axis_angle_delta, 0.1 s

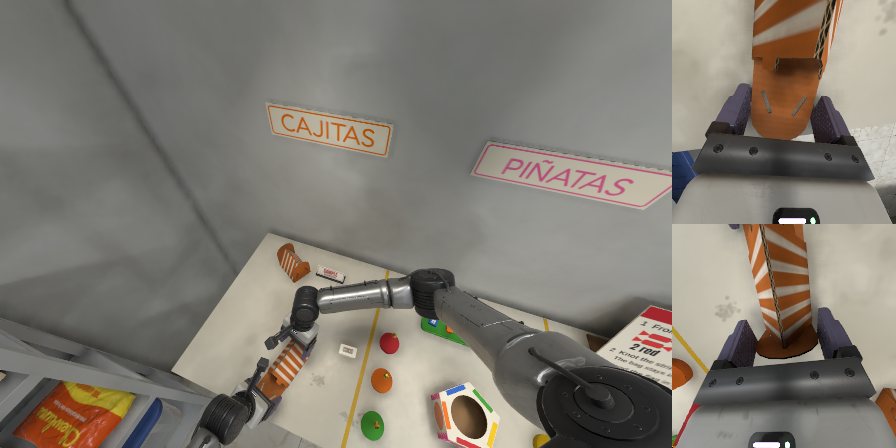R 445 -84 73, -11 41 -91, 97 24 0, 75. L 410 56 20, 10 -41 -91, -97 -24 0, 75. Base. Camera 219 -50 861, 49 -42 -76, -65 -76 0

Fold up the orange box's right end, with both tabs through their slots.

right position: 0.0 0.0 0.0; gripper: 7.2
left position: 0.1 -0.2 1.4; rotation: 0.20 -0.89 0.42 0.1; gripper: 7.3
base: 0.0 0.0 0.0
